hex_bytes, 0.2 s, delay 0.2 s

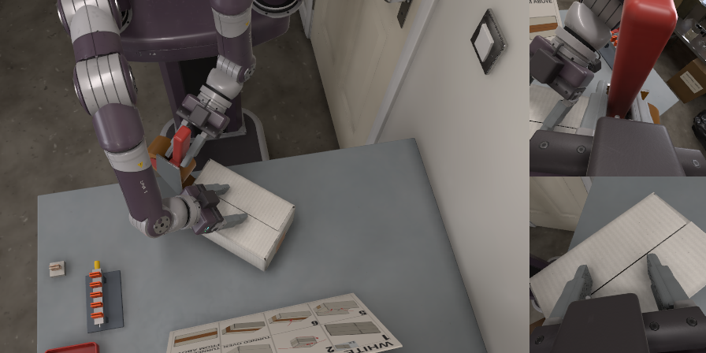R -60 1092 437, 65 66 39, 51 0 -86, 71. L -165 970 493, -53 44 -72, -84 -18 51, 26. Base. Camera 1205, 1 91 42, 100 -1 0

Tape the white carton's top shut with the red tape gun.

8008008008008008003FF87B7F17BE81280A7EAFEB800800800
